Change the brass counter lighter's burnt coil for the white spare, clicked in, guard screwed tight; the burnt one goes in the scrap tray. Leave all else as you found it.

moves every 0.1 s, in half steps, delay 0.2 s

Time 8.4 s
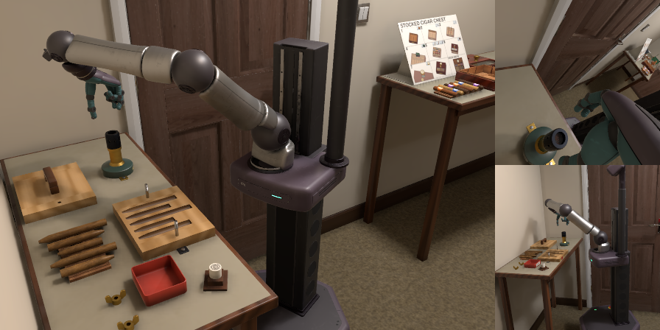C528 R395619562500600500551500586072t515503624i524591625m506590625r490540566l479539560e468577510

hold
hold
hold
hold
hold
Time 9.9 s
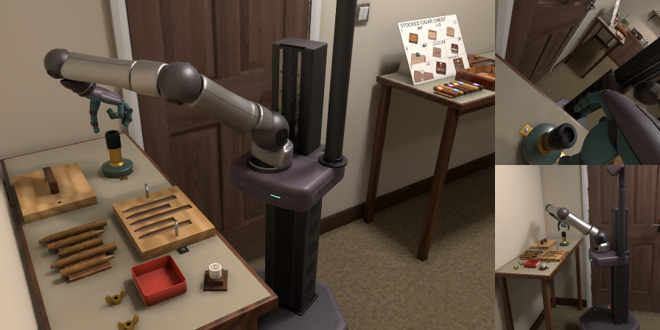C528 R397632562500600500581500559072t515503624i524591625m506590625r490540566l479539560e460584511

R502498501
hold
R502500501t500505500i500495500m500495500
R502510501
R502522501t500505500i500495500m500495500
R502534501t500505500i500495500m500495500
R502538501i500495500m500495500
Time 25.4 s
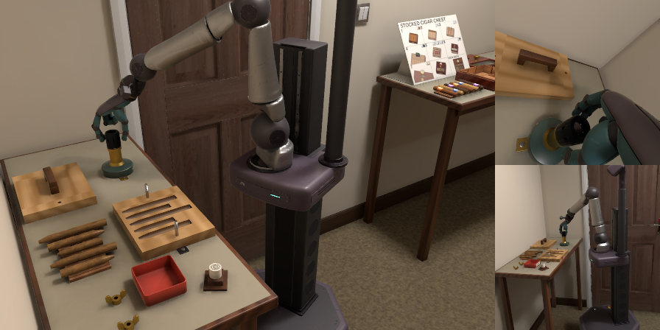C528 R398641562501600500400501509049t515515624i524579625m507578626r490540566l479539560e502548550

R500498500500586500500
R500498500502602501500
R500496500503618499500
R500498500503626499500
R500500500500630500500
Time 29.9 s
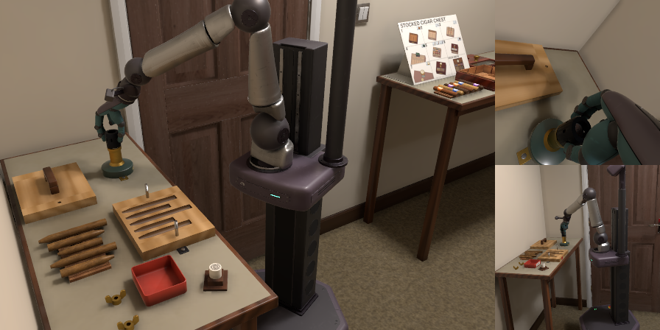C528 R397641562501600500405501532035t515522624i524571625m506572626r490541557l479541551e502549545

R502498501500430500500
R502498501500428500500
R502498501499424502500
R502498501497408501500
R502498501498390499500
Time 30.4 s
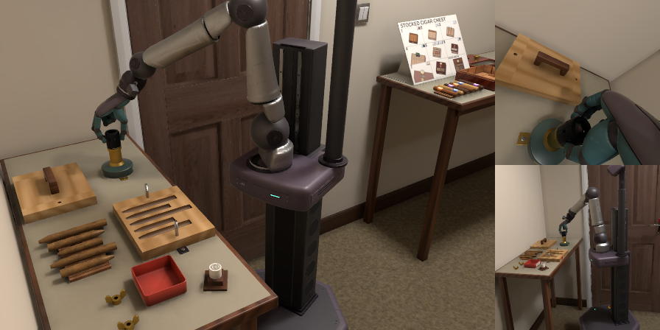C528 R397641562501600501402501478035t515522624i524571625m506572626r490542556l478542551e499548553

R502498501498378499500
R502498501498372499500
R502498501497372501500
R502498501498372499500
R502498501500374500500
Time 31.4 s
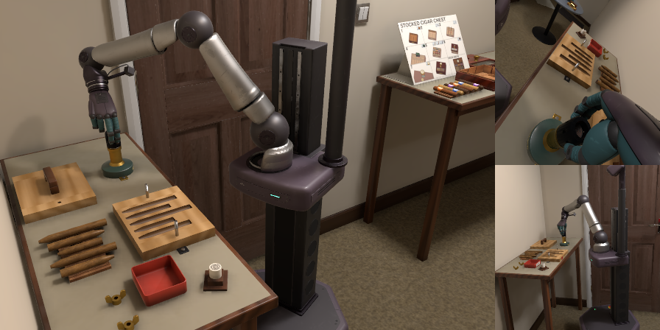C528 R397641562499600499549500413035t515521624i524571625m506571626r490542556l478542551e462565564

hold
R503498499502498501500
hold
Rt502520495r500501500
hold
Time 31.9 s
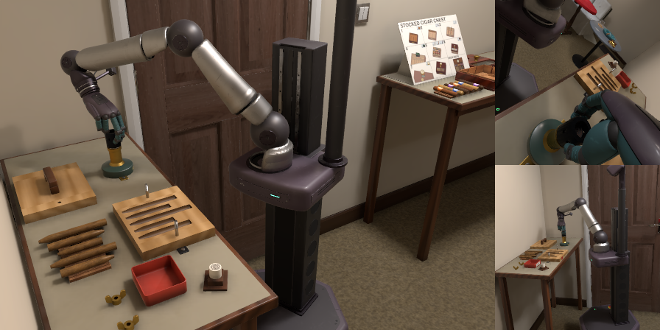C528 R397641562500600499577499436035t515521624i524571625m506571626r490542556l478542551e457569564

R502498501
Rt501510498i499495499m500494498
Rt499500500i500499500m500499500r500499500
R502498501500504500500t500498500i500502500m500502500
R502498501500510500500t500496500i500504500m500504500
R502500501500536500500t500494500i500507500m500507500r500499502l500499501e514488499
R504500500500576500500t500495500r500499504l500498504
R504498500500610500500t500498500l500499503
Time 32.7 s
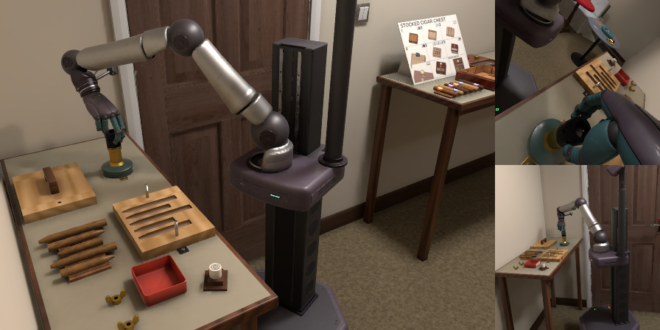C528 R397641562500600500574500433041t515518624i524574625m507575626r490542556l478542551e458569564

R504496500500626500500m500500499r500499506l501499505
R502496501499630502500
R502498501499630502500r500500504l501499504
R504498500499630502500r500500502l500500502
R504498500500630500500r500500502
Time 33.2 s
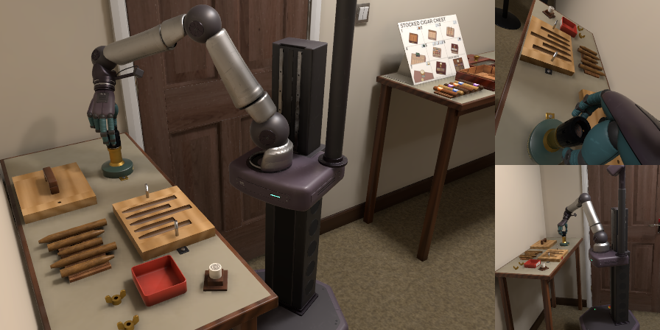C528 R397641562500600500496500400049t515515624i524579625m507579625r490540564l479539558e470560563

R504498500500628500500l500500501
R503498499501622503500
R503498499501612503500
R503498499501594503500
R500498500502578501500
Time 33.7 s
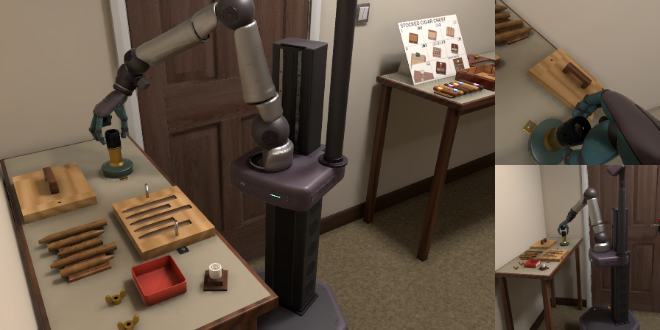C528 R397641562501600500413501450049t515515624i524579625m507579625r490540566l478539560e492550556

R500498500502568501500
R501498498502566501500
R501500498500564500500
R499500497499564502500
R498500499500566500500e495506450
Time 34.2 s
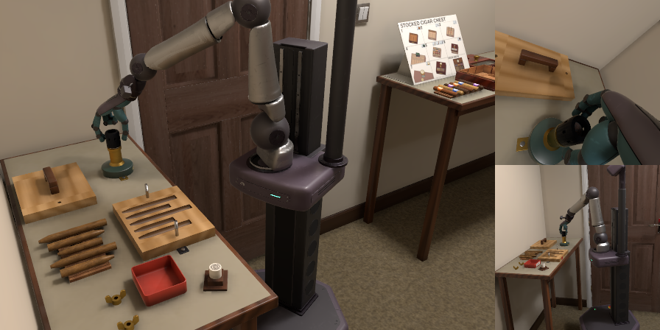C528 R398641562501600500400501508049t515515624i524579625m507579625r490540566l478539560e502548551

R499500502500572500500
R499498502500588500500
R499498502502604501500
R500496500502618501500
R500498500502626501500
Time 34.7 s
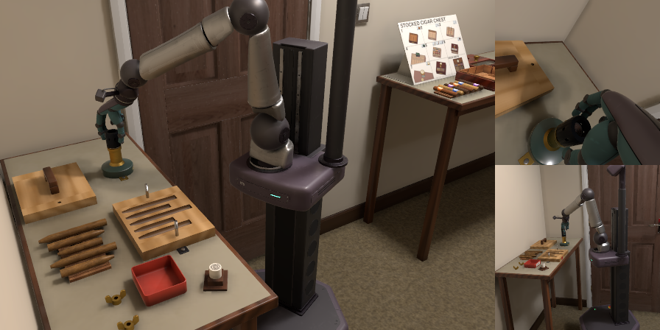C528 R398641562501600499422501562049t515515624i524579625m507579625r490540566l478539560e500550539

R501500498500630500500
R500502500498630499500
R500504500498630499500
R502504501496630498500
R502504501496630498500
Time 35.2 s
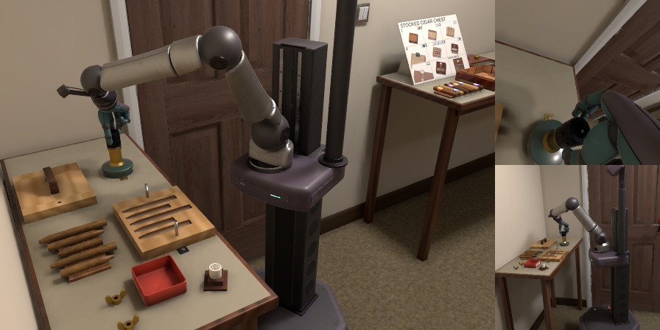C528 R397640562499600500509500600049t515515624i524579625m507579625r490540566l478539560e484564514

R502504501496622498500
R502504501497584496500
R502502501496542498500
hold
hold
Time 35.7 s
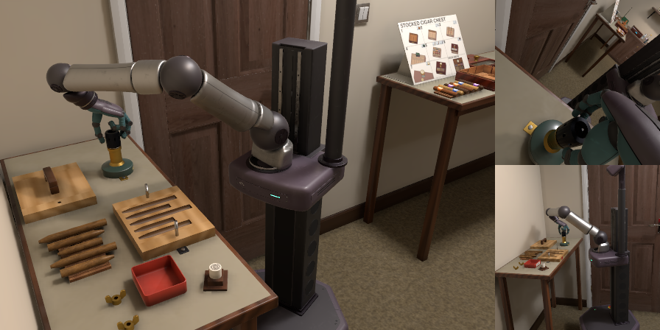C528 R397641562500600502582499558049t515515624i524579625m507579625r490540566l478539560e460581514

hold
Rt500505500i499495500m500495500
R502500501498498499500
Rt500505500i500495500
R502500501500498500500t500504500i500495500m500496500
R502498501500496500500t501500500i500495500m500496500
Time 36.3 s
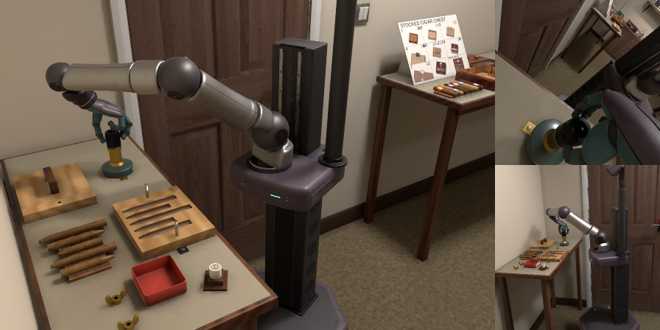C528 R397641562500600500583500556042t515518624i524575626m506575625r490540566l478539560e459582515

R502498501500492500500t500499500i500499500m500496500
R502500501500480500500t501507499i500496499m500498499r500500499l501500499
R502500501500464500500t501516497i499492498m500494498r500500497l501500497
R502498501499432502500t502523495i499489498m499491497
R502498501499400502500t501521495r500500497l501500497
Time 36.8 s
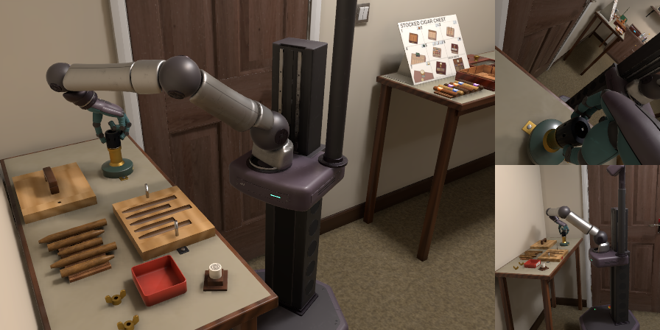C528 R397641562500600500580500560038t515519624i524572626m506572625r490540566l479539560e460581514

R502498501500380500500t501521495i499488497m500490497r500500497l501500497
R502498501502374501500r500500497
R502498501502374501500r500500497l500500498
R502498501502374501500r500501497l500500498
R502498501500374500500
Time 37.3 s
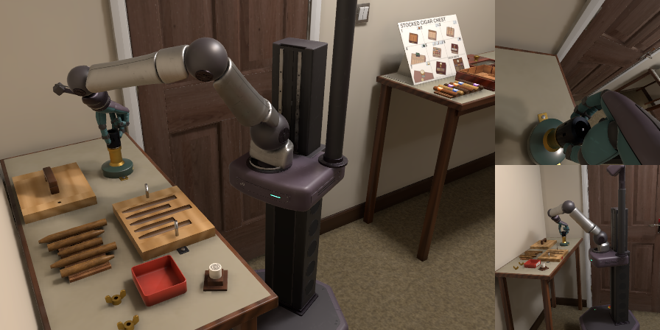C528 R397641562500600499517501599034t515521624i524571625m506571625r490540561l479539555e478568512

R502498501499376502500r500501498l500501498
R502498501499386502500
R503500499499398502500
R503500499499408502500r499501499l500501499
R502498501499420502500
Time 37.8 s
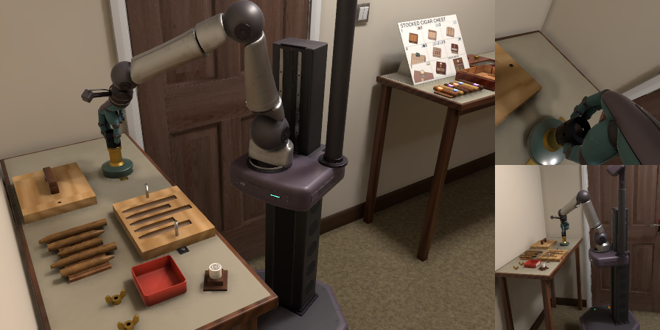C528 R397641562501600499428501569034t515521624i524571625m506571625r490541558l479540552e498552533

R502498501499428502500
R502498501499432502500r500501499l500501499
R502498501500432500500
R502498501500432500500
R502498501498430499500
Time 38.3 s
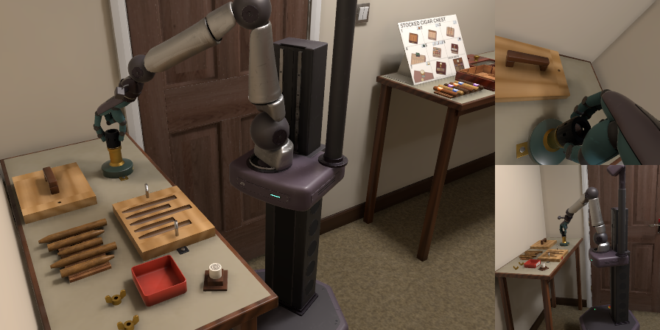C528 R397641562500600500401500512034t515522624i524571625m506571625r490542557l478541551e502548550

R502498501497426501500
R502498501497410501500
R502498501497390501500
R502498501496378500500
R502498501496372498500
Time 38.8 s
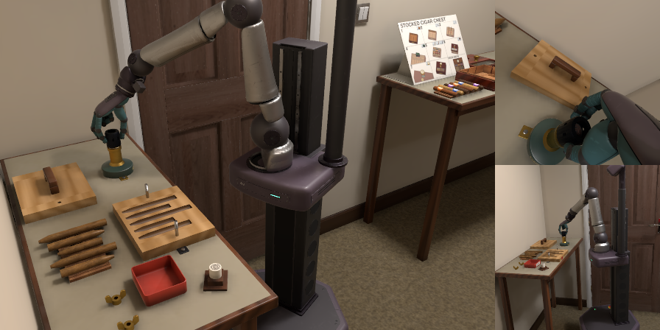C528 R397641562500600501411501455034t515522624i524571625m506571625r490542556l478542550e496549555

R502498501498372499500
R502496501498372499500
R502496501498374499500
R502496501498374499500
R502496501498374499500
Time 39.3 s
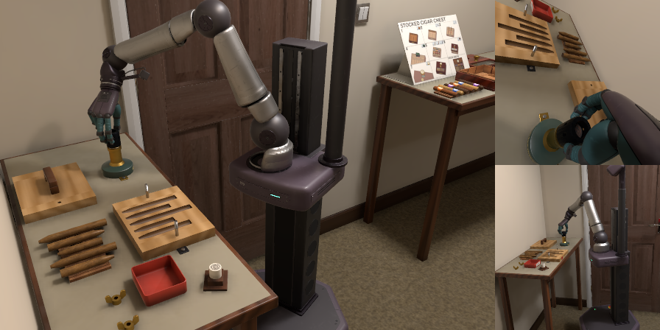C528 R397641562500600501489501401034t515522624i524571625m506571625r490542556l478542550e474557563

R503496499500380500500
R503496499500414500500
hold
R502498501501488498500
hold
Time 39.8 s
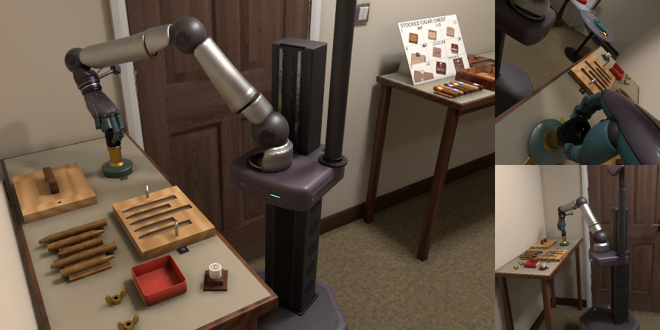C528 R397640562499600499573500432034t515522624i525571625m506571625r490542556l478542550e459568564

Rt502521494i498488497r500501500
R504496500
R504484500500508500500
R504466500500516500500e512490495
R502452501500526500500
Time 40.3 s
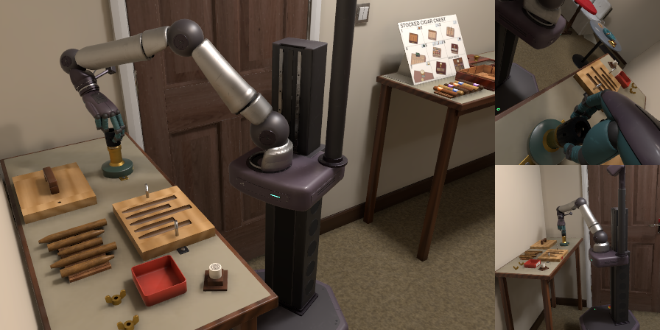C528 R397640562500600500577499436034t515522624i524571625m506571625r490543556l478542550e457569564

R503446499500534500500
R507456488499540502500
R512468473499542502500
R522488446500542500500
R528504426500542500500
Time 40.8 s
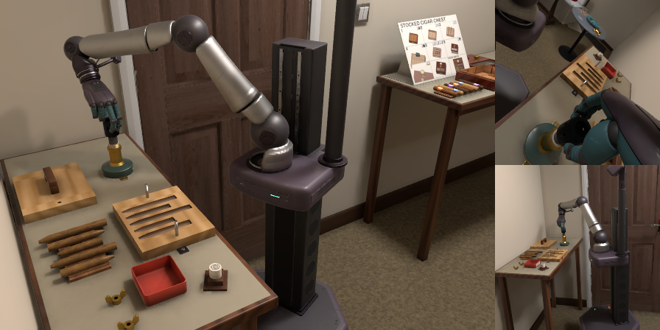C528 R397631561500600500562499421034t515522624i524571625m506571625r490543556l478542550e462565564

R532518413500542500500
R532524413500542500500
R531536419500542500500
R526550430500542500500
R523570444499540502500
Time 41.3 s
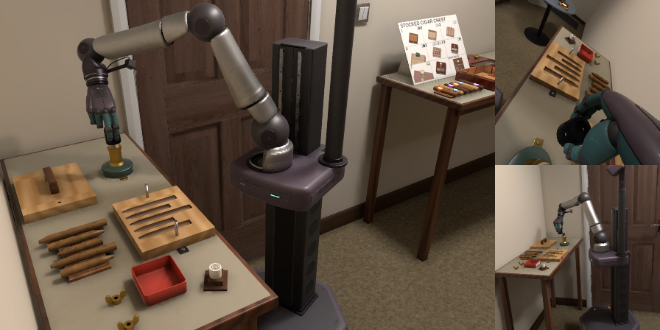C528 R403632545500600500532500405034t515522624i524571625m506571625r490543556l478542550e474557559

R517588459499540502500
R513596471499538502500
R508594480500534500500
R507576486500524500500
R505556491500516500500
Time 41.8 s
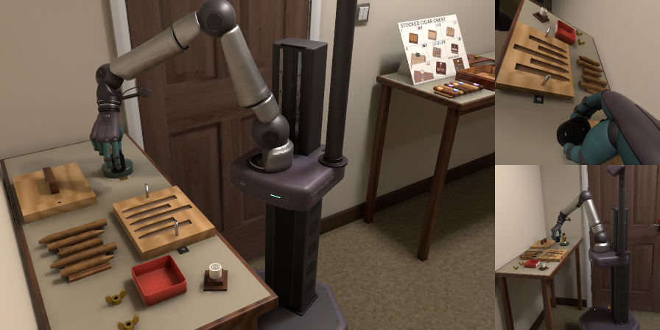C528 R407649533500600500500500400034t515522624i524571625m506571625r490543556l478542550e479555555

R504536497499508502500
R503526499
R502514501
R502506501
hold
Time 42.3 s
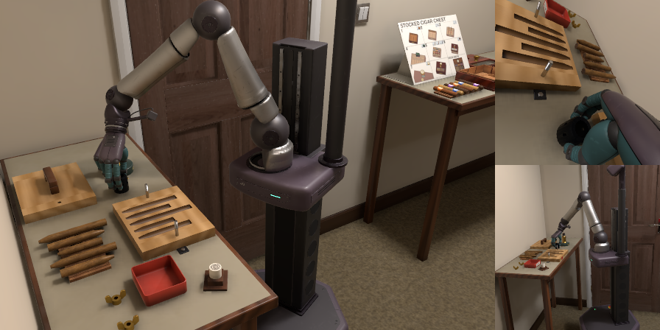C528 R408662531500600500488500401034t515522624i524571625m506571625r490543556l478542550e476556555

hold
hold
Rt502512498i498493499m500495499
Rt500501500i500499500m500499500
Rt500498500i500502500m500502500
R502494501t499496500i500504500m500504500
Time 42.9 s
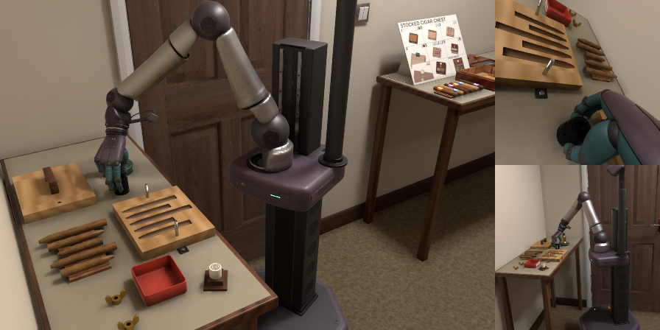C528 R408663531500600500488500401035t515521624i524571625m506571625r490543556l478542550e476556555

R502476501500502500500t500492500i500509500m500509500r500499502l500499501
R502456501500506500500t500491500i500510500m500510500r500497503l500499503
R502442501500516500500t500494500i500507500m500507500r500498506l501498506
R502440501500524500500r500499504l500500504
R502446501500528500500r500500503l500500502
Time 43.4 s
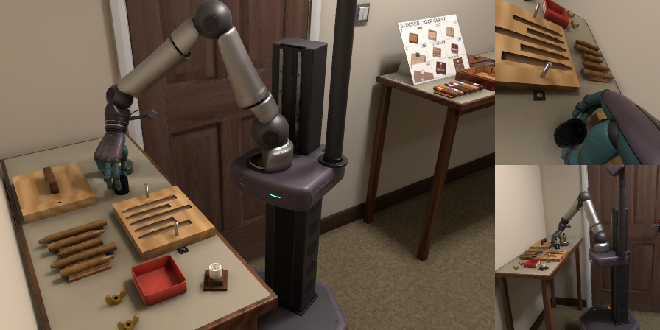C528 R408660531500600500486500401052t515513624i524580626m506580625r490541558l478541552e478555555

R502454501500526500500r500500502l500500502
R502472501r500500502
R502486501r500500502
R500496500500502500500r500500502l501500502
Rr500500502
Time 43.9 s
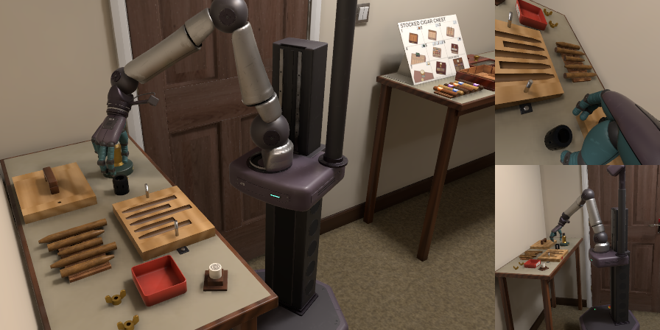C528 R408648531500600500469500405058t515510624i524583626m506583625r490540563l478540557e488551554

hold
Rl500499501
Rt500498501i499503501m500495499
Rt500491501i496511501m499482489
Rt500483500i494517499m499464468
Rt500481498i493517497m500468460
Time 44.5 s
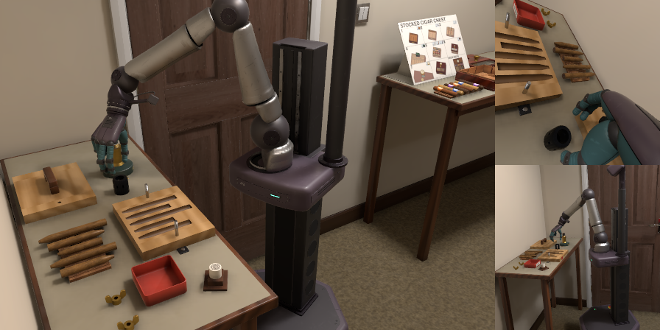C528 R408648531500600500468500405058t515510625i524584626m506582625r490540566l478539559e488551554

Ri495511497m501483464
hold
Rm500499492
Rm500500497
hold
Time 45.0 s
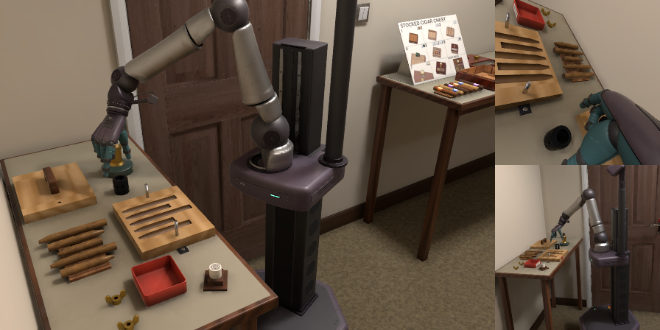C528 R408648531500600500468500405070t515489623i516605624m506544577r490540566l478539560e488551554

hold
R500468509500506500500t500511501i499481502
R496436520500512500500
R490408540500520500500t500514501i500485501
R482406560500528500500t500512500i500488500
R472430587500534500500t500512500i500488500
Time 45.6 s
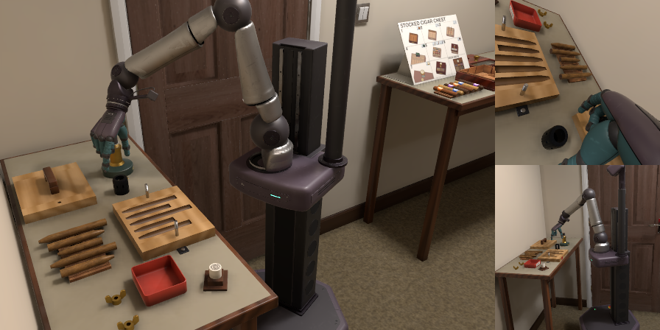C528 R407643532500600500465500406055t515497624i515590625m506544574r490540566l478539560e491550554

R465464608500536500500t500512500i500490500
R463498618500536500500t500511500
R464520615500534500500t500502500i500496500
R474544579500524500500t501507499i501489498m500500498r500500498l501500498
R487562541t500499500i500499500m500500501r500500501l501500500
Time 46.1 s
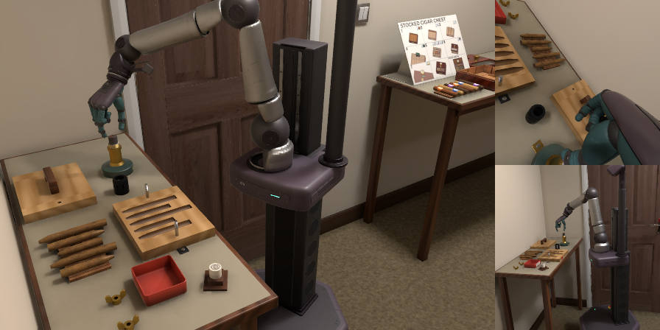C528 R401630552500600500443500418029t515515625i515575626m506544574r490540566l478539560e494550556

R498560512500504500500t501508499i501494499m500500499r500500499l500500499
R502546501t500501500i500505501m500500501r500500501l500500501
R503524499
hold
Ri499502500
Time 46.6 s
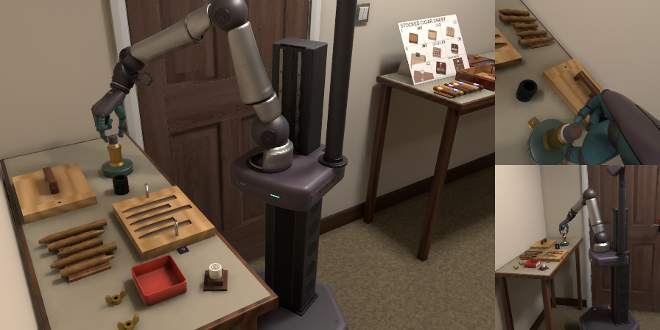C528 R397641562500600499434500425020t516521624i516569625m506544573r490540565l479539559e487552558

hold
hold
R500498500t500505500i500494500
hold
R500498500i500494500
Rt500504500i500494500
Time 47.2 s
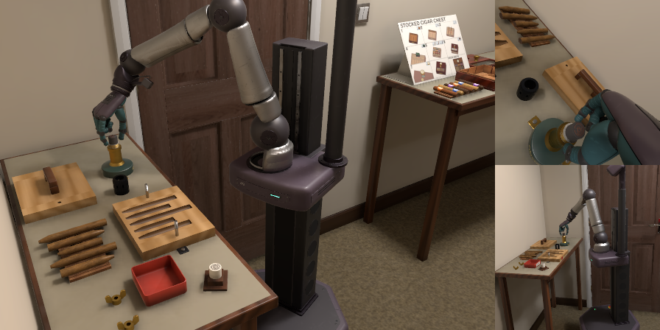C528 R397643562500600499434500425020t515522624i515571626m506543574r490540566l479539560e487552558

Ri500494500
Rt499503500i500494500
Rt499504500i500499499
hold
Rt501512497i502483495m500500499r500500499l500500499
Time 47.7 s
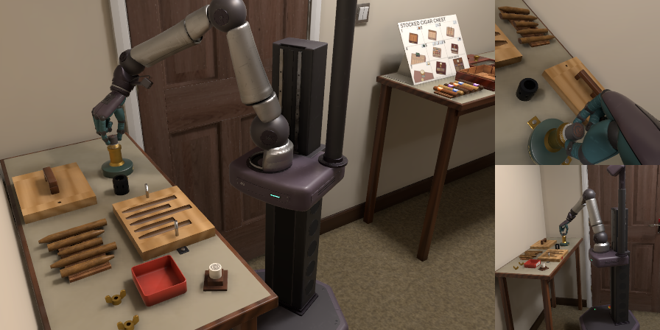C528 R397643562500600499434500425012t515527624i515565626m506544574r490540566l479539560e487552558

Rt503526490i505469488m500500497r500500497l500500497
Rt504536483i508460480l501500497
R502496501m500500497r500500497
R502490501m500500497r500500497l501501497
R502482501t504535484m500500497
R502476501502500501500m500500497r500500497l500500498
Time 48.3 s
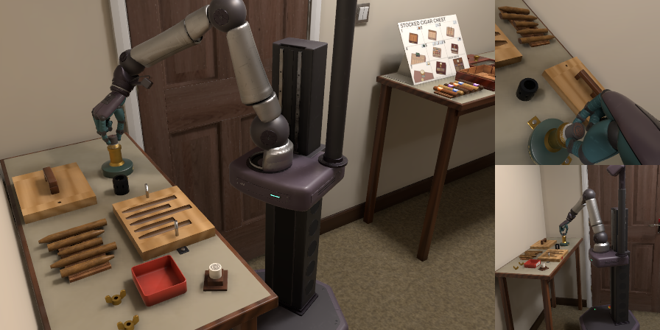C528 R397643562500600499434500425009t515530624i516564625m506544570r490540562l479539556e486552558

R502466501m500500497r500500497l500500498
R504452502
R504446500t504536483m500500497r500501498l500501498
R503446499
R501444498
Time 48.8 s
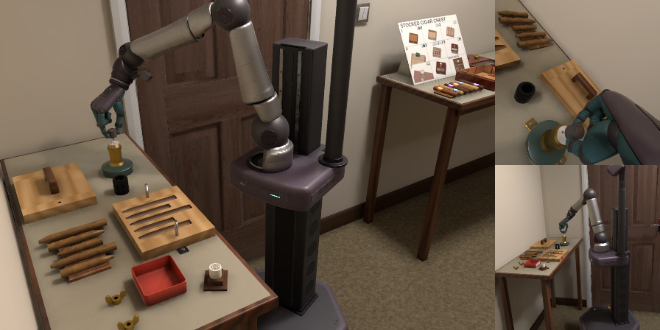C528 R397636562500600500434500425009t515529624i515563625m506544566r490540558l479540553e489551558

R502458501m500501498r499501499l500501499
hold
hold
Rr500501499
hold
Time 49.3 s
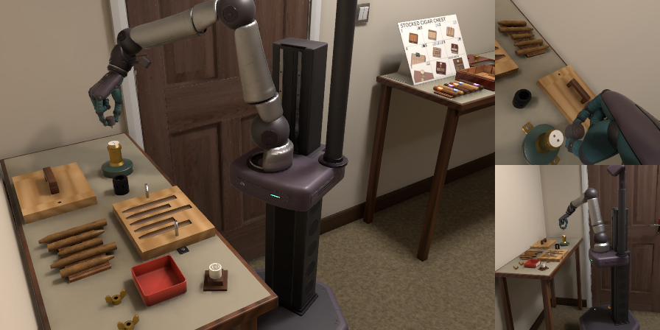C528 R397628562500600500434500425009t515530624i515563625m506545563r490542557l478541551e492550557

R503498495
R515500472496494507500
R528502442493486514500
R542504416489478521500
R549506399489474526500
R553506390486472527500
R555508387486472527500
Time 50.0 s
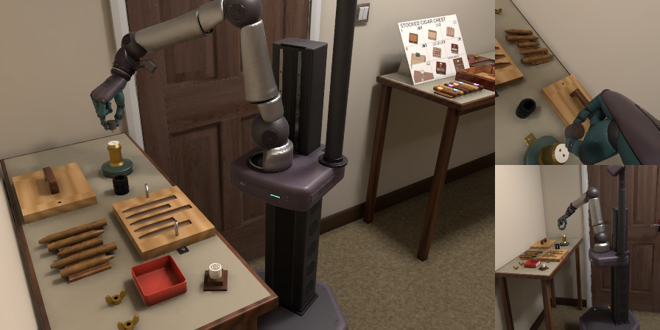C528 R401628553493600496440492420009t515530624i515563625m506545563r490542556l478541551e498549557

R554508388484472526500
R552508388482472525500
R552508389479472523500
R552508389480472521500
R549508390482472518500
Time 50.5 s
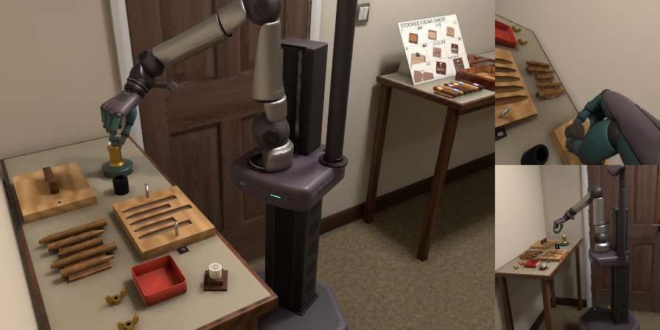C528 R412630527475595481462473412009t515530624i515563625m506545563r490542556l478541551e510547556

R549506390485472515500
R547506389489470508500
R548508387494470503500
R546510386496470500500
R546510386497472501500
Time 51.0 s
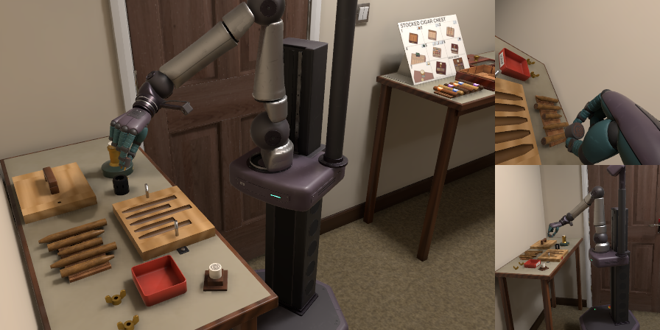C528 R423631500469588463487458410009t515530624i515563625m506545563r490542556l478541551e511547555

R546512386498472499500
R548512387500472500500
R548516387500472500500
R547518389500472500500
R545522388500472500500
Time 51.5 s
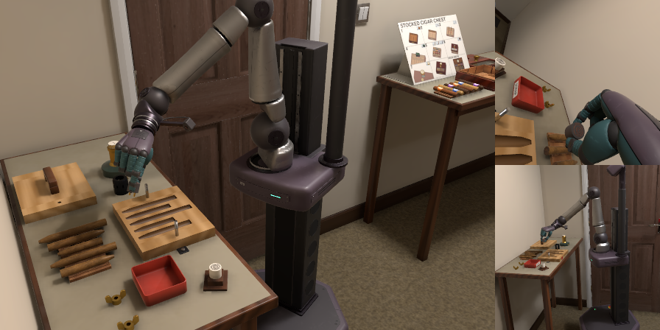C528 R434634473478587456508456410009t515530624i515563625m506545563r490542556l478541551e503548552

R544526390502472501500
R545532393506474501500
R542534398509476500500
R537530413510480498500
R528524434507484499500
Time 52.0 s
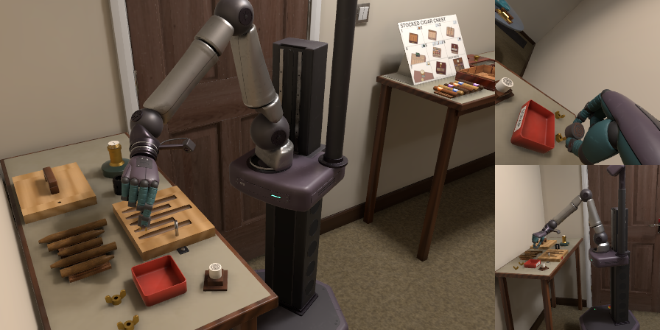C528 R445640447488588454528459413009t515530624i515563625m506545563r490542556l478541551e490552543

R517512464503490499500
R507504486
hold
hold
hold
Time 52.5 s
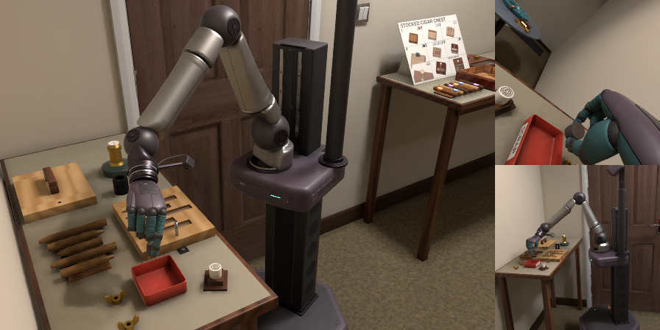C528 R451645433494590458537463415009t515530624i515563625m506545563r490542556l478541551e483556535

hold
R500498504
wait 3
R505518496503500499500
R507542490504500500500
R509562487505500498500
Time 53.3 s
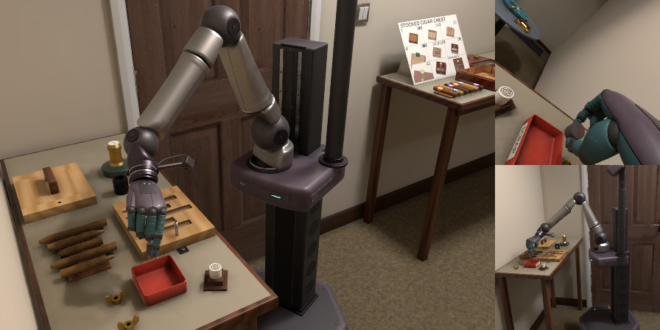C528 R451645434494590458537463415009t515530624i515563625m506545563r490542556l478541551e483556535

R507570490504500500500
R505562496
R503548499
R502532501
R501524503
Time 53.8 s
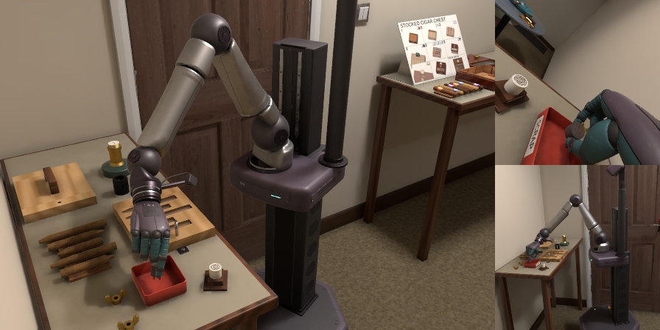C528 R452658431495592461537465414009t515530624i515563625m506545563r490542556l478541551e476561530

hold
hold
hold
Rt504528489i505470488r500501500
Rt501510497i501489497
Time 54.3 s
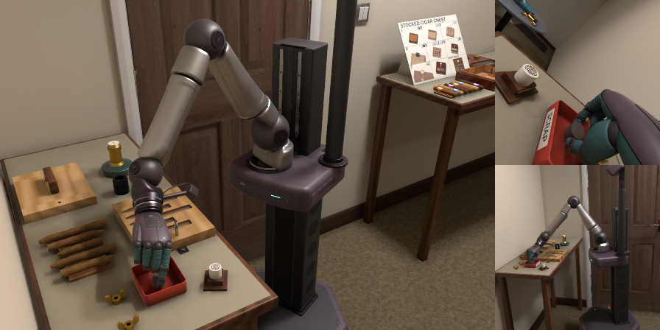C528 R452663431494592461537465414009t515530624i515563625m506545563r490542556l478541551e473563528

Rt500499500i500501500r500499500
R501494503t500497500i500503500r500499500
R501466503t500496500i500505500
R504436502503500499500t500490500i500510499m500499505r500500503l500500503
R520408504512498499500t500492500i500508499m500499506r500499504l500499503
